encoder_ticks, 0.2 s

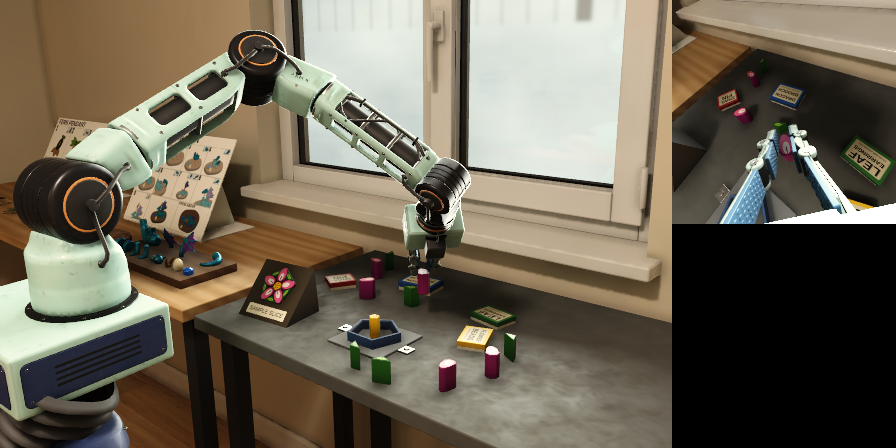R joints -1 62 -50 91 97 79 50, 638 -142 909, 51 50 -71, 70 -71 0, 18. Torso joints 367. Base. Camera -394 -875 1343, 71 65 -27, 67 -74 -4
2032,2750,1483,3083,3156,2948,2616,18,367,0,0,2048

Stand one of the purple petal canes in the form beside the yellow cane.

1988,2705,1468,3179,3197,2889,2642,1,365,0,0,2048
